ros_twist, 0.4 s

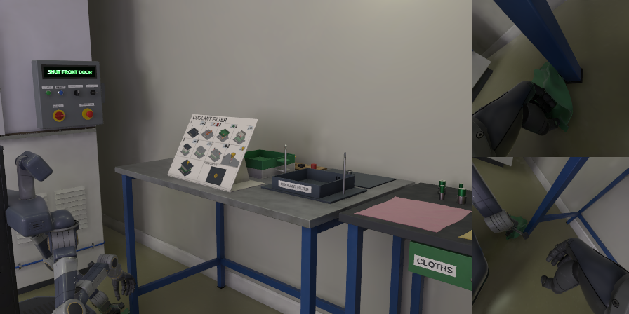R 334 -178 323, 0 0 -100, 87 50 0, 31, tips 15 23 125, 21 70 125, 4 70 125, -12 70 122, -28 72 109. L 424 86 15, 0 -1 -100, -80 -59 1, 20, tips 14 -26 125, 21 -63 125, 4 -59 125, -12 -58 122, -28 -60 109. Base. Camera -542 -1869 1270, 68 72 -17, 72 -69 -1

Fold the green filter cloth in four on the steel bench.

right_twist: {linear: {x: 0.000, y: 0.000, z: 0.000}, angular: {x: 0.00, y: 0.00, z: 0.00}}
right_gripper: {position: 0.031}
right_thumb: {thumb_x: 0.000, thumb_y: 0.000, thumb_z: 0.000}
right_index: {index_x: 0.000, index_y: 0.000, index_z: 0.000}
right_middle: {middle_x: 0.000, middle_y: 0.000, middle_z: 0.000}
right_ring: {ring_x: 0.000, ring_y: 0.000, ring_z: 0.000}
right_little: {little_x: 0.000, little_y: 0.000, little_z: 0.000}
left_twist: {linear: {x: 0.000, y: 0.000, z: 0.000}, angular: {x: 0.00, y: 0.00, z: 0.00}}
left_gripper: {position: 0.011}
left_thumb: {thumb_x: 0.000, thumb_y: 0.008, thumb_z: -0.002}
left_index: {index_x: 0.000, index_y: 0.012, index_z: 0.000}
left_middle: {middle_x: 0.000, middle_y: 0.015, middle_z: 0.000}
left_ring: {ring_x: 0.000, ring_y: 0.018, ring_z: 0.000}
left_little: {little_x: 0.000, little_y: 0.016, little_z: 0.000}
cmd_vel: {linear: {x: 0.000, y: 0.000}, angular: {z: 0.000}}
